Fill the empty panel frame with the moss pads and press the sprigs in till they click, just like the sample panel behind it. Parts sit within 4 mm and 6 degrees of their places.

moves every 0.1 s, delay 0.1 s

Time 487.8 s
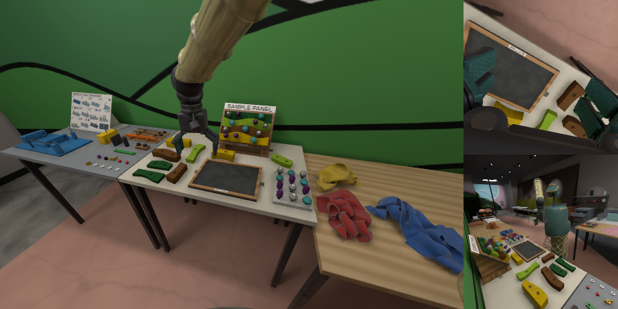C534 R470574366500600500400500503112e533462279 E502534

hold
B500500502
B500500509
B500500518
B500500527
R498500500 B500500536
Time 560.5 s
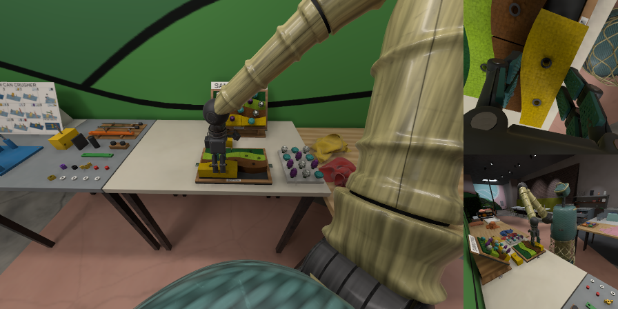C541 R487614366499600500499500400059e570475335 E472541

R499504500
R499504500
R499505499
R499505499
hold
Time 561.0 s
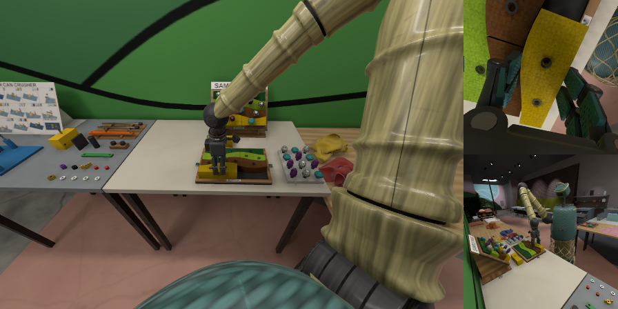C541 R486617366499600500499500400059e568476336 E472541

hold
R500499500500500500515
R500499500500500500508
R499498500
R500497500
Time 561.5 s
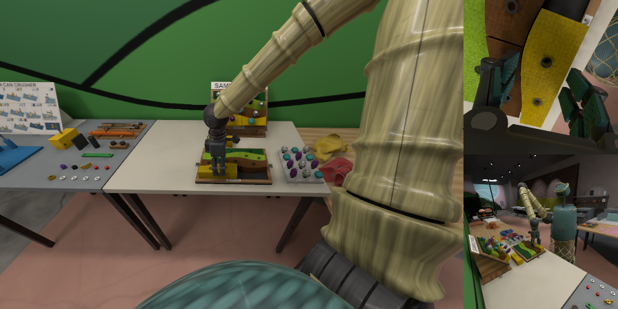C541 R486617366499600500499500400067e568476336 E472541

R500493499
R499488500
R498487504500499500500
R497489511
R492493526500498500500
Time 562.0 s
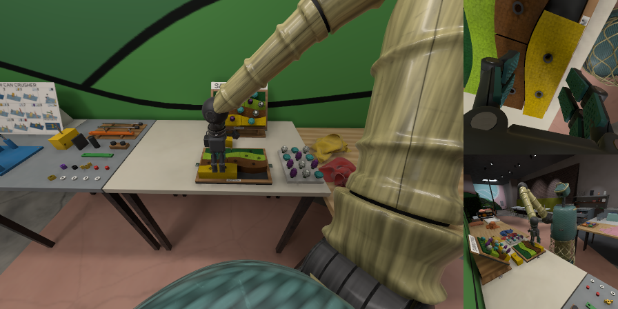C541 R486612368499600500500500400067e571475335 E472541

R488498539500496500500e496516521
R485501550500494499500e493522528
R484501556500493500500
R483500559500492500500
R483499558501492500500
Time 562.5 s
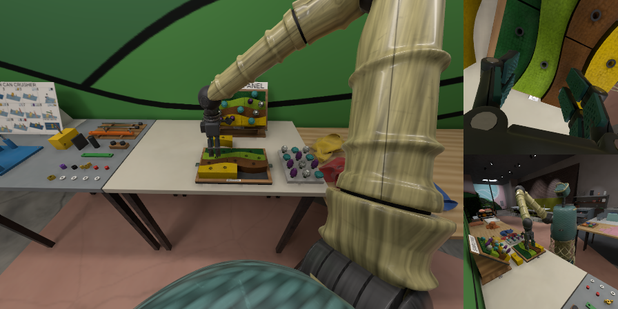C541 R478611395500600499511499401067e566487349 E472541

R482500558501493500500e485525526
R483500556501494501500
R486501548501495501500
R489500537501496500500
R493499521
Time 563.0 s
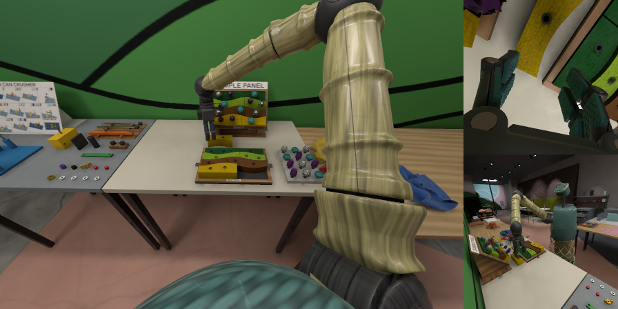C541 R471611423500600499522499402067e558499361 E472541

R496499509
hold
hold
hold
R499504500501499500485
